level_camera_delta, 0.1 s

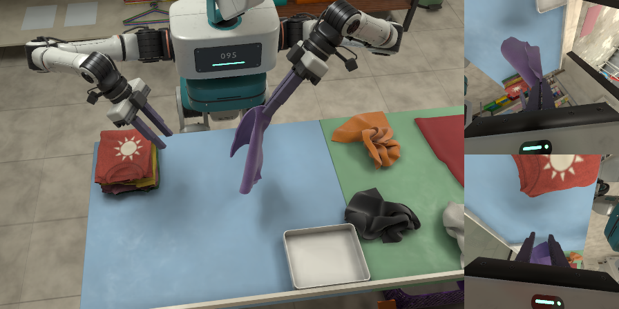R -195 915 741, 53 83 -18, 31 0 95, 35. L 79 754 696, -59 73 -35, 10 -37 -92, 4. Base. Camera 1115, -1 80 60, 100 1 0

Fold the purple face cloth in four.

R502500501494486496504 L507479516508495509502 B500500500
